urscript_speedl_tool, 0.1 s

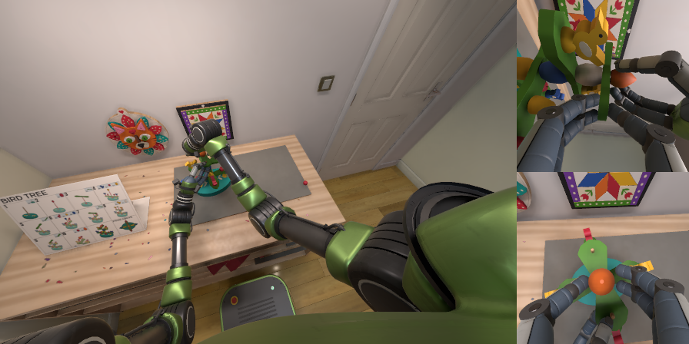R -254 572 540, -7 86 50, 96 -7 27, 33, tips 0 -26 146, 12 24 146, -12 24 146. L -241 601 485, 34 0 94, 0 -100 0, 5, tips 0 12 144, 12 -10 146, -12 -11 146. Base. Camera 842, 0 80 60, 100 0 0

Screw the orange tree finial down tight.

speedl(in_tool([-0.005, 0.005, -0.005, 0.88, -0.14, -1.48]), a=5) # right
rq_move(189) # right
set_thumb([0.000, 0.000, 0.000]) # right
set_index([0.000, 0.000, 0.000]) # right
set_middle([0.000, 0.000, 0.000]) # right
speedl(in_tool([0.000, 0.000, 0.000, 0.00, 0.00, 0.00]), a=5) # left
rq_move(255) # left
set_thumb([0.000, 0.000, 0.000]) # left
set_index([0.000, 0.000, 0.000]) # left
set_middle([0.000, 0.000, 0.000]) # left
set_base([0.000, 0.000, 0.00])
